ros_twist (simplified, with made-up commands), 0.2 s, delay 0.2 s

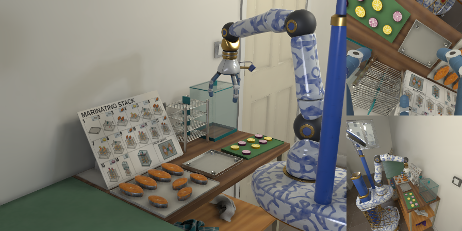R 447 -74 274, 3 0 -100, 0 100 0, 115, tips 0 -66 147, 56 33 147, -56 32 147. Base. Camera -463 1278 704, 63 -71 -30, -75 -66 -1

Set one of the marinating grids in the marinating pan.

twist: {linear: {x: 0.228, y: 0.004, z: -0.012}, angular: {x: 0.00, y: -0.12, z: 0.00}}
gripper: {position: 0.089}
thumb: {thumb_x: 0.000, thumb_y: 0.025, thumb_z: 0.000}
index: {index_x: -0.026, index_y: -0.017, index_z: 0.000}
middle: {middle_x: 0.026, middle_y: -0.017, middle_z: 0.000}
cmd_vel: {linear: {x: 0.000, y: 0.000}, angular: {z: 0.00}}
